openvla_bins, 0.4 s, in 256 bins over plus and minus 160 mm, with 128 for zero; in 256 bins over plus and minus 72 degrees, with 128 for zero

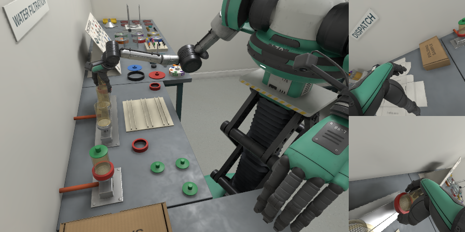R -324 -134 985, 0 75 66, -77 -42 47, 63, tips 13 7 125, 21 85 125, 3 85 126, -12 81 122, -28 84 110. L 180 120 348, -4 80 59, 82 -31 48, 96, tips 15 12 123, 21 -106 124, 4 -106 125, -13 -107 122, -28 -104 102. Camera 585, 3 -80 -60

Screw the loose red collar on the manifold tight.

131 129 128 132 62 78 176 128 128 128 128 128 128 128 128 128 128 129 128 128 128 128 128 128 128 128 128 128 255 128 128 128 128 128 128 128 128 128 128 128 128 128 128 128
